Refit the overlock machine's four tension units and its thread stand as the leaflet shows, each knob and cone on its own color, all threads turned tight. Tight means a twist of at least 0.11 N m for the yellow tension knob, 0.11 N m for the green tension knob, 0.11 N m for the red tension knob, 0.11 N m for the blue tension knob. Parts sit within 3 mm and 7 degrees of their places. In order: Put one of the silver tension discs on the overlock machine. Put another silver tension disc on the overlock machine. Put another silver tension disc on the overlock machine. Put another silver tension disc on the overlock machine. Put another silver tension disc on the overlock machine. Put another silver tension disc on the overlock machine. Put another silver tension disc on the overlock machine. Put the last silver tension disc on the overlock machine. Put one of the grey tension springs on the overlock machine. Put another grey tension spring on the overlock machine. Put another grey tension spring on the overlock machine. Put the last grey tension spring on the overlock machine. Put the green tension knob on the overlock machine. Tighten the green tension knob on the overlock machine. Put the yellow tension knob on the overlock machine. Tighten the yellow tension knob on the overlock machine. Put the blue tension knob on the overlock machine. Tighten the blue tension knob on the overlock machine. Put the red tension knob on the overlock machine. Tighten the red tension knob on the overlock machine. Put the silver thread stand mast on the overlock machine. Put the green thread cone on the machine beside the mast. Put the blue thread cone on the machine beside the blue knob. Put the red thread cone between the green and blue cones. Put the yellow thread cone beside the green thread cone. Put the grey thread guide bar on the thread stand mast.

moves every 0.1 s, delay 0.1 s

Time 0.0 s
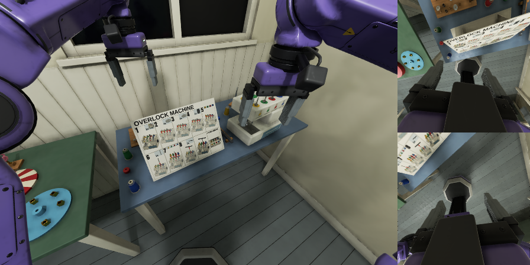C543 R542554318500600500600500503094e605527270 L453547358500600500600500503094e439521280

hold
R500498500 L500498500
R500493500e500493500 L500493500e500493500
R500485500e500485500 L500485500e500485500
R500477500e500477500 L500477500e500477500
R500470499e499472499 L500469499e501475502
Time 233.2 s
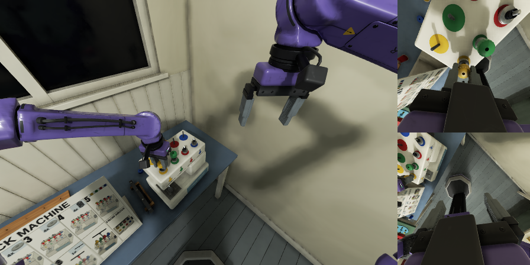C543 R542554318500600500600500503094e605527270 L463619329500600500591500458027e403533279

L501500501500568500500
L501500501500568500500
L501500501500569500500e486525508
L501500501500569500500
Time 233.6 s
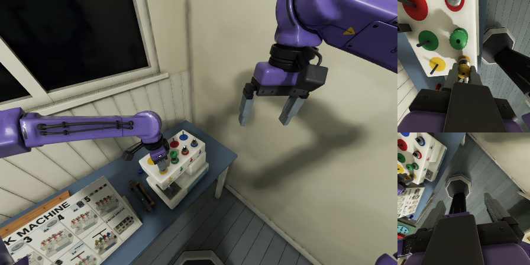C543 R542554318500600500600500503094e605527270 L463619329500600500534500406027e398541281

L501500501500569500500
L501500501500569500500e491523506
L501500500500569500500
L501500500500569500500
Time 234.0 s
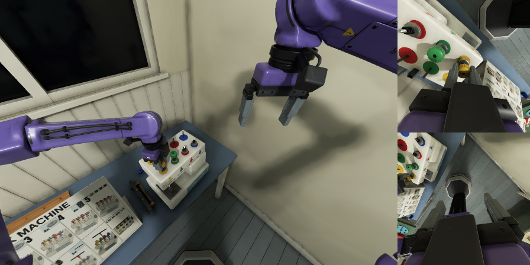C543 R542554318500600500600500503094e605527270 L463619329500600500457500410027e394549284

L501500500500569500500e494522506
L501500500500569500500
L501500500500568500500
L501500500500568500500e496519504
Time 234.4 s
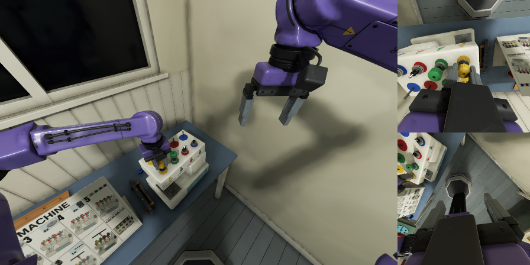C543 R542554318500600500600500503094e605527270 L463620329500600500405500468027e392556285

L500500500500563500500
L500500500500558500500
L500500500500549500500e498515503
L500500500500541500500
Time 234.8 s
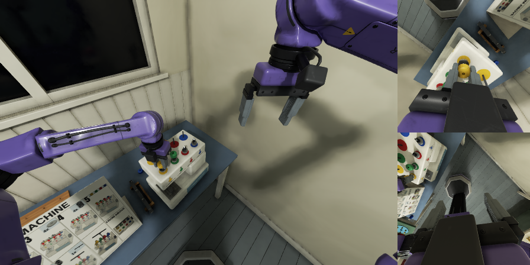C543 R542554318500600500600500503094e605527270 L463619329500600500407500538027e391561286

L500500500500533500500
L500500500500525500500
L500500500500517500500
hold
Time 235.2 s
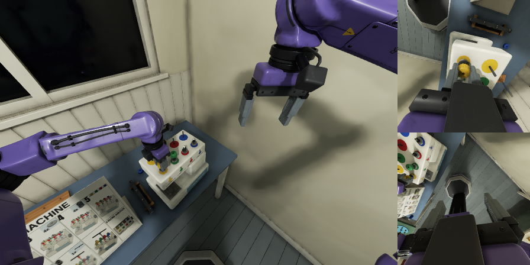C543 R542554318500600500600500503094e605527270 L463620329500600500427500568027e391564287

hold
hold
hold
L499500500500501500515
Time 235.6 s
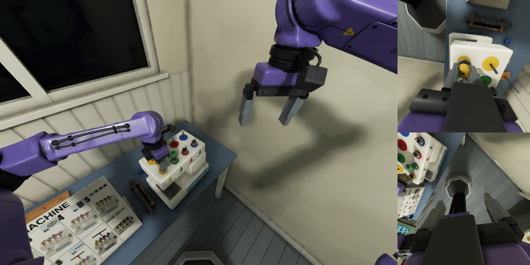C543 R542554318500600500600500503094e605527270 L463620329500600500430500572027e391564287

hold
hold
L500500500500500500500
L501500500500488500500
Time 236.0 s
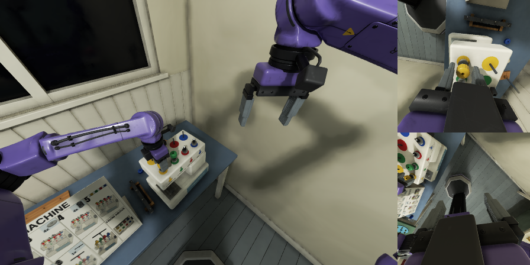C543 R542554318500600500600500503094e605527270 L463620329500600500431500572042e391564286

L501500500500467500500
L501500500500446500500e502487498
L500500499500435500500
L500500499500431500500
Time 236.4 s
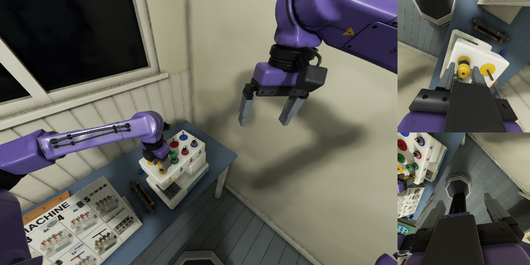C543 R542554318500600500600500503094e605527270 L463620329500600500405500532042e391561286

L500499500500431500500e503481496
L500499500500430500500
L500499500500431500500
L500493500500443500500e504482495
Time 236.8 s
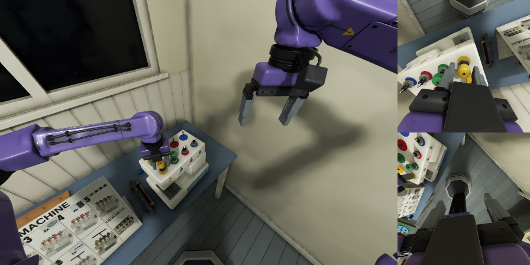C543 R542554318500600500600500503094e605527270 L463620329500600500411500454042e393554285

L500482500500464500500
L494476505500481500500
L484479514500488500500
L471489525500486500500
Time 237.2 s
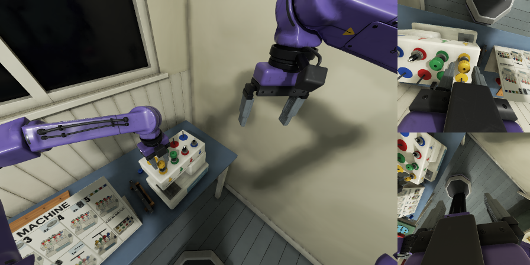C543 R542554318500600500600500503094e605527270 L462613330500600500432500426042e393549283

L459499534500482500500
L451508539500479500500
L447515539500477500500e490514497
L447522537500476500500e490518499
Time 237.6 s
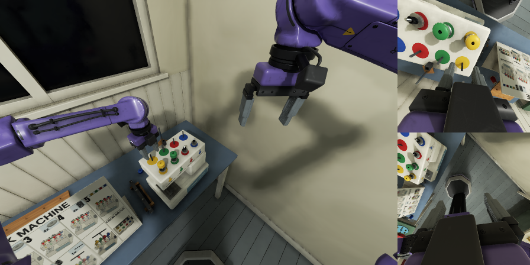C543 R542554318500600500600500503094e605527270 L447615342500600500450500413042e390551281

L448527533500476501500
L452533530500476501500
L456539526500476501500
L462545522501476500500
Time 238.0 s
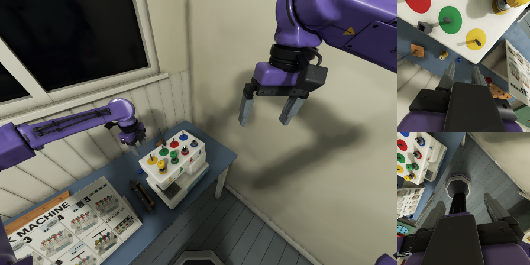C543 R542554318500600500600500503094e605527270 L431624352500600499476499403042e389557282

L467551519501476500500
L471556515501476501500e500523508
L476560512501476501500
L479563509501476501500
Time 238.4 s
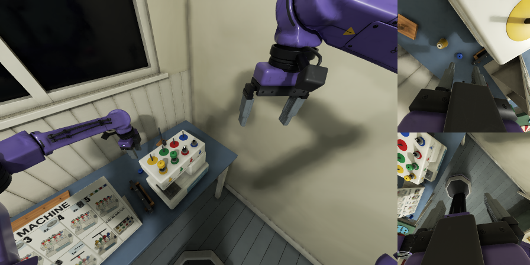C543 R542554318500600500600500503094e605527270 L421642358500600499504499400042e389564284

L482564508501476500500
L483563507501476500500
L484563506501476500500e509529512
L486559505501479500500
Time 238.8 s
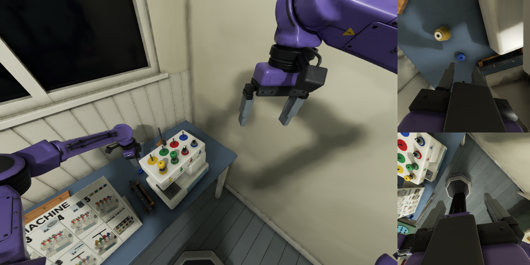C543 R542554318500600500600500503094e605527270 L414663361500600499531499405042e391572289

L490552503501484500500
L494537502501490500500
L498521501
hold
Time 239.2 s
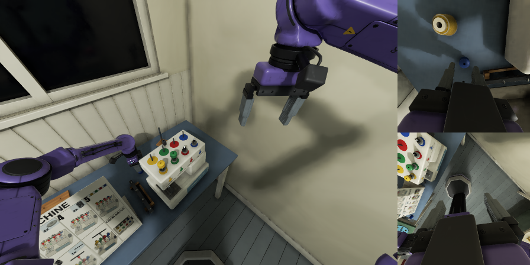C543 R542554318500600500600500503094e605527270 L412677361500600500545500411042e394579291

hold
L501500500500500500500
hold
hold
L501509498
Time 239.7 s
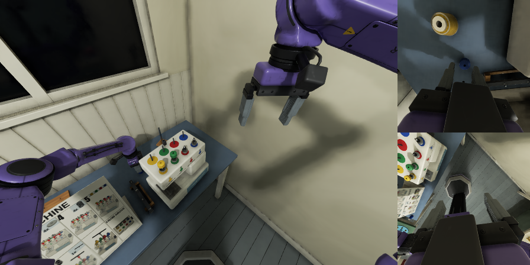C543 R542554318500600500600500503094e605527270 L412677362500600500546500411042e395579291

L501518497
L501523497
L500521499
L500515500
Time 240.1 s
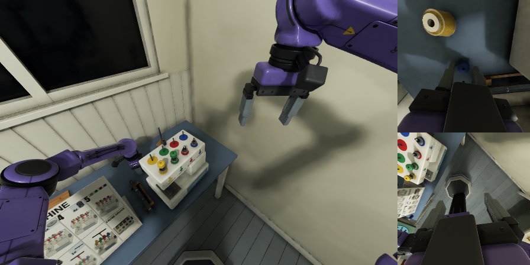C543 R542554318500600500600500503094e605527270 L412683361500600500546500411042e396582293

L500511499
L500506500
hold
L500501500
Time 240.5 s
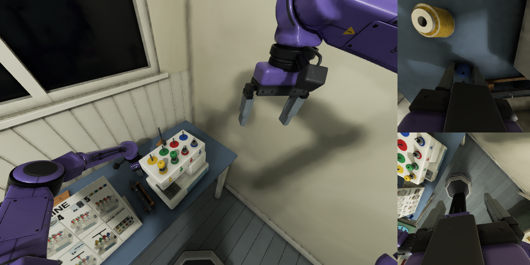C543 R542554318500600500600500503094e605527270 L412686361500600500546500411042e397584293

L500500500500500500460
L500500500500500500460
L500500500500500500460
hold
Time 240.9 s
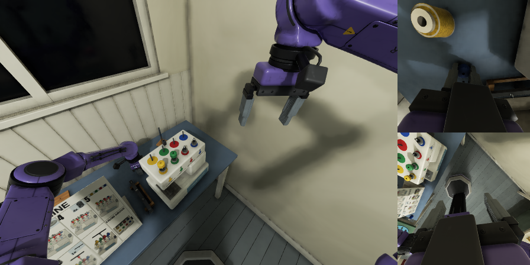C543 R542554318500600500600500503094e605527270 L412687361500600500546500411028e397584293

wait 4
L500486500
L502472500500498500500e491484494
L508453501500493500500e488475493
L517444502500487500500
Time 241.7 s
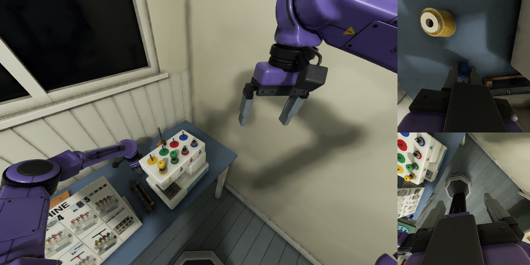C543 R542554318500600500600500503094e605527270 L413680361500600500548500412028e395580291

L524437503499481500500
L529436503499478500500
L530436503499476500500
L531436502499476500500e507466499
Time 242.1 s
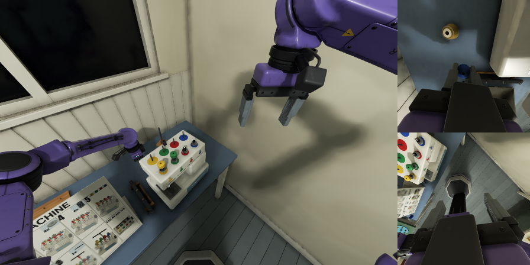C543 R542554318500600500600500503094e605527270 L421659362500600501567500425028e394568291

L531436501499476500500
L532436500499476500500
L535437500499476500500
L538439500499477500500
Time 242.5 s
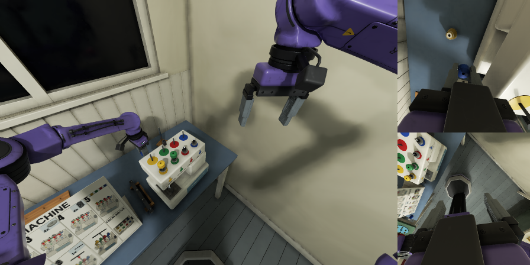C543 R542554318500600500600500503094e605527270 L431638362500600500584500446028e398556290

L542443500499476500500e523469502
L546447499500476500500
L551454499500475500500
L556461499500476500500
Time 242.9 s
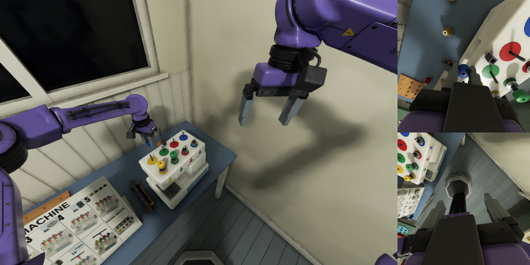C543 R542554318500600500600500503094e605527270 L446620362500600500596500472028e406546291

L561470499500476500500e542480508
L565478500500476500500e545486510
L567486501500476499500
L569493504500476499500
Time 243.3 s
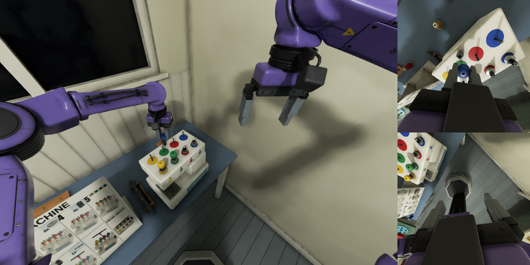C543 R542554318500600500600500503094e605527270 L467611362499600500600501499028e421540294

L569500506500476499500
L568505508500477500500
L558509509501480500500e550516511
L545511508501485499500
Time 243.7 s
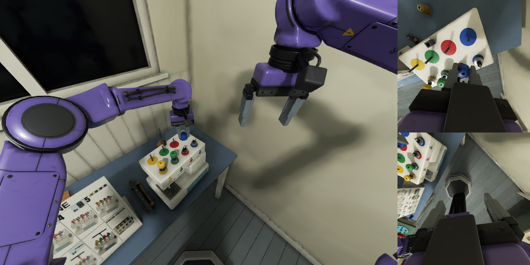C543 R542554318500600500600500503094e605527270 L489612365499600499597501526028e441542298

L526510505501491499500
hold
L502501501
hold
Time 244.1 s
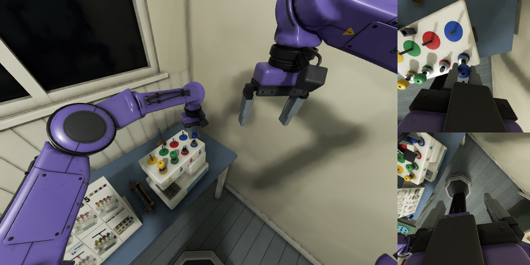C543 R542554318500600500600500503094e605527270 L496614366500600500594500533028e447545299

L500500500
hold
L500502501
L499504501
L499506501
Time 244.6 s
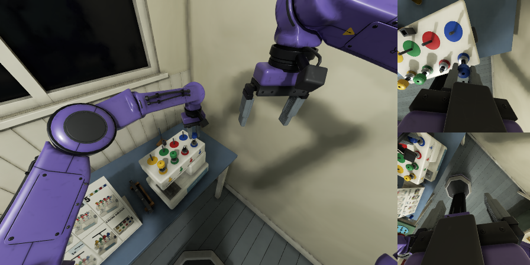C543 R542554318500600500600500503094e605527270 L496614366500600500594500533028e446545300

L499508501
L500508500
L500508500
L500506500500512500500
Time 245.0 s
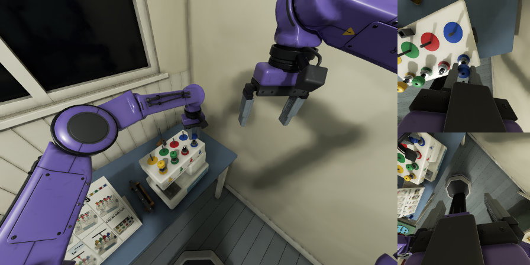C543 R542554318500600500600500503094e605527270 L496617366500600500594500533028e447546300

L500504500500533500500
L500502500500553500500
L500501500500565500500e489513507
L500501500500569500500
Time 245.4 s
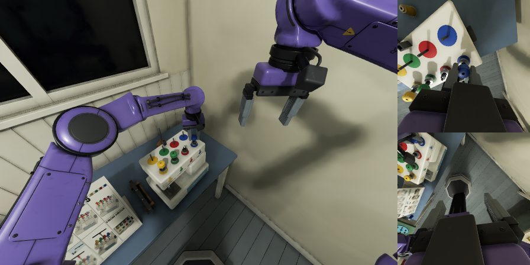C543 R542554318500600500600500503094e605527270 L496618366500600500600500496028e445548301

L500501500500570500500
L500501500500570500500e490515506
L500501500500569500500
L500501500500569500500
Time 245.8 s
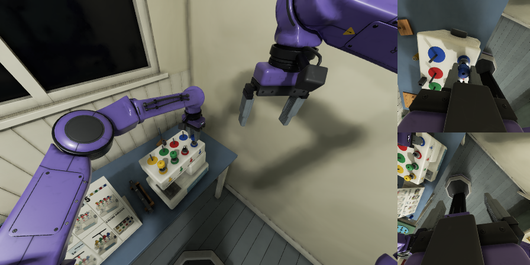C543 R542554318500600500600500503094e605527270 L496618366500600500566500425028e441553303

L500501500500569500500e492516506
L499501501500570500500
L499501501500570500500
L499501501500570500500e494517504
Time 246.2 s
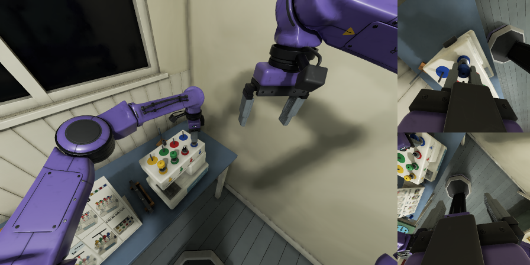C543 R542554318500600500600500503094e605527270 L496618366500600500493500400028e439558305

L499501501500569500500
L499501501500569500500
L499501501500569500500e496516503
L499501501500569500500
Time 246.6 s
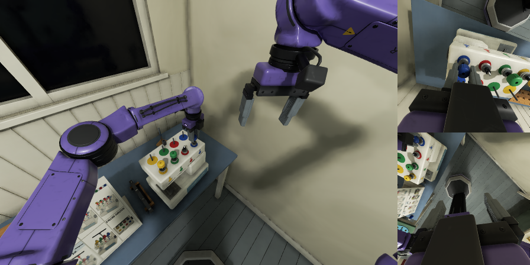C543 R542554318500600500600500503094e605527271 L496618366500600500424500436028e437563306

L499501501500569500500
L500501501500570500500e498516502
L500501501500570500500
L500501501500570500500e498518501
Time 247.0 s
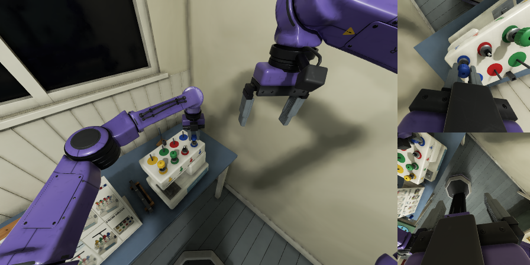C543 R542554318500600500600500503094e605527271 L496618366500600500401500510028e436568307

L500501501500569500500
L500501501500569500500e500517501
L500501501500569500500
L500501501500558500500
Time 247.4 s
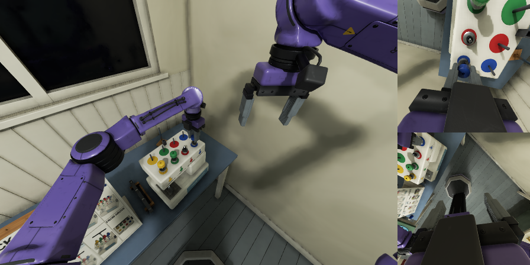C543 R542554318500600500600500503094e605527271 L495618366500600500438500578028e436573308

L500501501500537500500
hold
hold
hold
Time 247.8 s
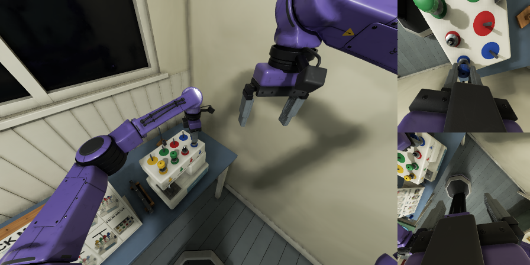C543 R542554318500600500600500503094e605527271 L495618366500600500475500597028e437575308

hold
L500501501500500500512
hold
hold
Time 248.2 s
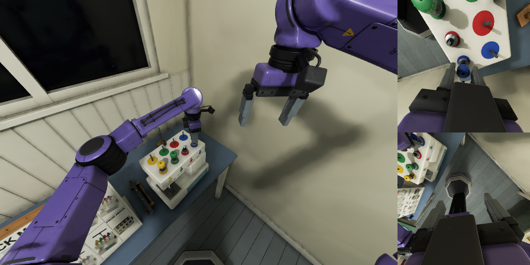C543 R542554318500600500600500503094e605527270 L495619366500600500476500597040e437575307

hold
L500499499500487500500e500500500
L500499499500465500500
L500499500500444500500e500491500
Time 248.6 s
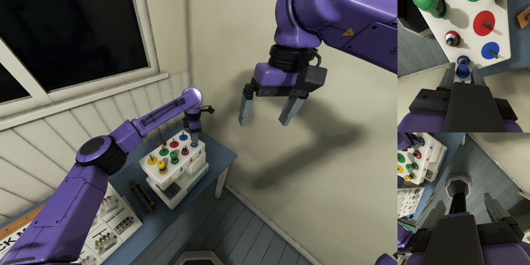C543 R542554318500600500600500503094e605527270 L495618366500600500464500593040e437574308

L500499501500432500500
L500500500500429500500
L500500500500428500500e499485498
L500500499500428500500
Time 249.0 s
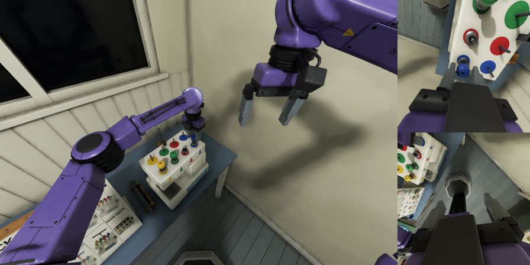C543 R542554318500600500600500503094e605527270 L495619366500600500408500539040e436569307

L500500500500428500500
L500499500500428500500e502485498
L500499500500428500500
L500499500500428500500
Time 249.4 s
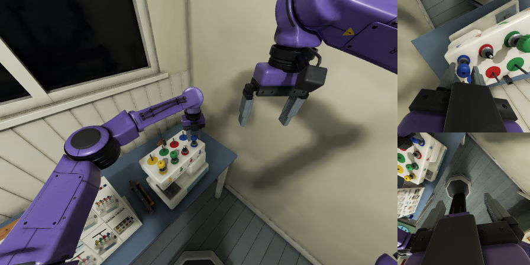C543 R542554318500600500600500503094e605527270 L496618366500600500409500459040e437564306

L500500500500428500500e504485497
L500500500500428500500
L500500499500428500500
L500499499500428500500e506485497
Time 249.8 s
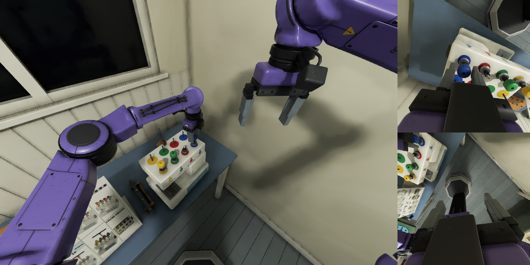C543 R542554318500600500600500503094e605527270 L496618366500600500469500405040e438559305

L500499500500428500500
L500499500500428500500
L500500500500428500500e508486495
L500500500500428500500
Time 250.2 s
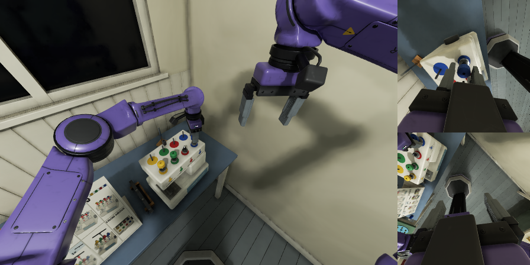C543 R542554318500600500600500503094e605527270 L496618366500600500549500413040e441553303

L500500500500428500500
L500499500500428500500e510487495
L500499500500428500500
L500500500500428499500
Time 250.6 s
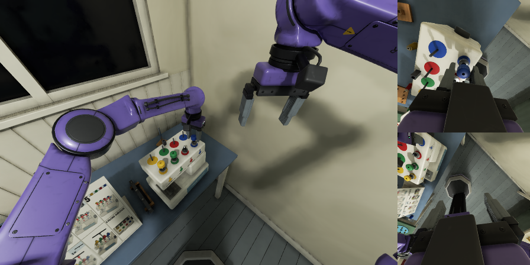C543 R542554318500600500600500503094e605527270 L496618366500600500597500478040e444549302

L500500500500428499500
L499500500500428499500e511489494
L500499500500428500500
L500499500500428500500
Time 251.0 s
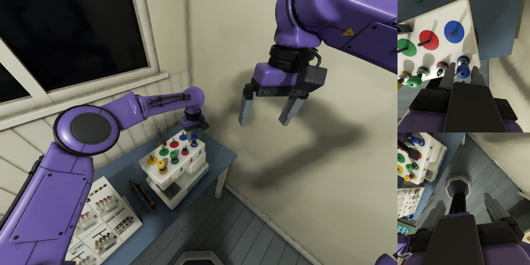C543 R542554318500600500600500503094e605527270 L495618366500600500582500557040e448545299

L500500499500428500500
L500500500500428500500e514492493
L500500500500428500500
L500499500500441500500
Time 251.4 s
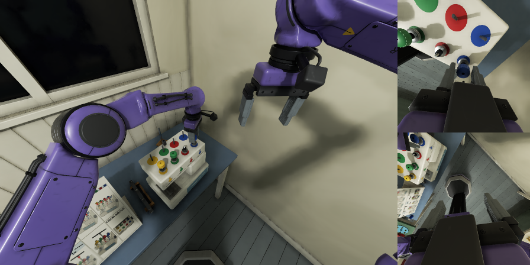C543 R542554318500600500600500503094e605527270 L496618366500600500513500599040e453542297

L499499500500463500500
hold
hold
L500501500500500500460
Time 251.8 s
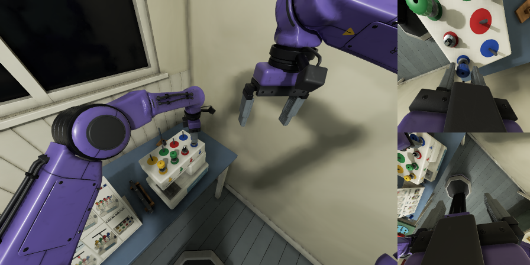C543 R542554318500600500600500503094e605527270 L495618366500600500481500598040e455541296

L500501500500500500500
hold
L500500501
L500500501500512500500
